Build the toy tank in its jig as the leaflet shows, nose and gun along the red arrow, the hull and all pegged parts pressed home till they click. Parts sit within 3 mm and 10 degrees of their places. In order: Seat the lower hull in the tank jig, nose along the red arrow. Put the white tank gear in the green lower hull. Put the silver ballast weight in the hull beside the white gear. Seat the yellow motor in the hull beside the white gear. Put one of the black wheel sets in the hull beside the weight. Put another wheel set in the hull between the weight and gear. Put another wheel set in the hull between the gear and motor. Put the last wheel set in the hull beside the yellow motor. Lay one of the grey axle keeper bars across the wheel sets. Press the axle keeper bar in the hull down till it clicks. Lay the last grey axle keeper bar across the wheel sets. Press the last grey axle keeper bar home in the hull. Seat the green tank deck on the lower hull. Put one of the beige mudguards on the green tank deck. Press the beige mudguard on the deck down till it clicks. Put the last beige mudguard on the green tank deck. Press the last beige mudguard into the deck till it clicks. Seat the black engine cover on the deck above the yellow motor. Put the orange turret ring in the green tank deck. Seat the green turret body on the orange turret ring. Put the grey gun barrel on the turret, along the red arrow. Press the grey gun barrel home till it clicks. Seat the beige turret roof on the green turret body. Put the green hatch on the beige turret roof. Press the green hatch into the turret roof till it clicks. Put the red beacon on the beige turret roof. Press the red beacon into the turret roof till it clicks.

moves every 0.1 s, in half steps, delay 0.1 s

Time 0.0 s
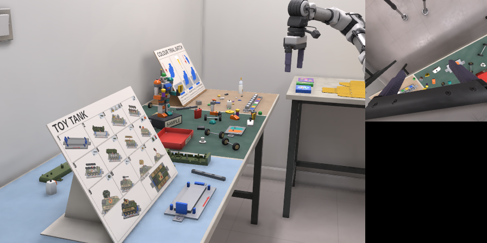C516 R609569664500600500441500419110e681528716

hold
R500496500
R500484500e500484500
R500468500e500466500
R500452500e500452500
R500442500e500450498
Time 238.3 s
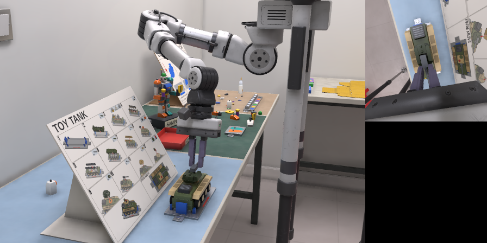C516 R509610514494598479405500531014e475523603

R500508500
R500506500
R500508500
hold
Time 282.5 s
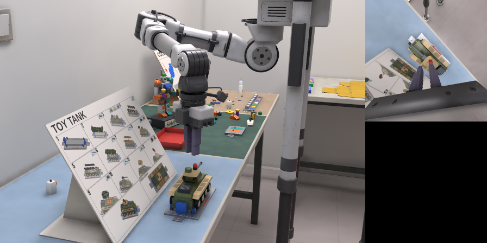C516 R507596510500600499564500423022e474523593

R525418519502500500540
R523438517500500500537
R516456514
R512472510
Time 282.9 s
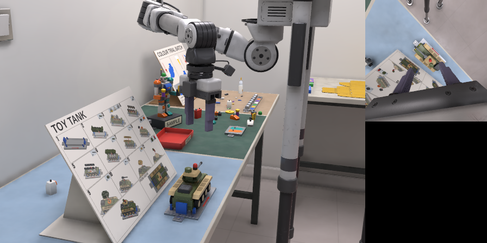C516 R511581513500600500564500423072e476514596

R507484505
R502494502
R500498500
hold
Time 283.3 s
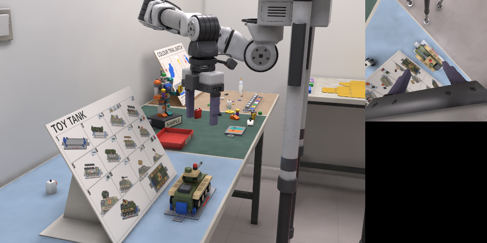C516 R512578514500600500564500423080e477512598

hold
hold
hold
hold
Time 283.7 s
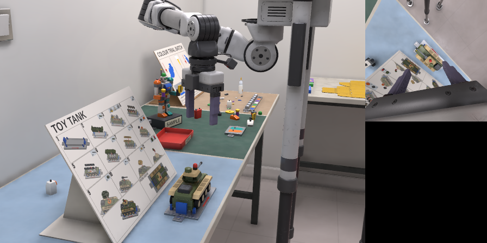C516 R512577514500600500564500423080e477512598

hold
hold
hold
hold
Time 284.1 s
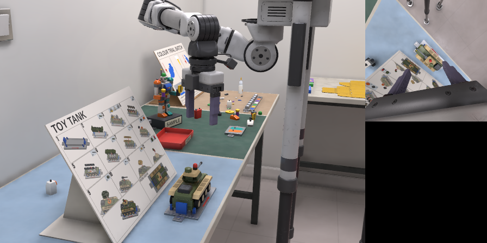C516 R512577514500600500564500423080e477512598

done
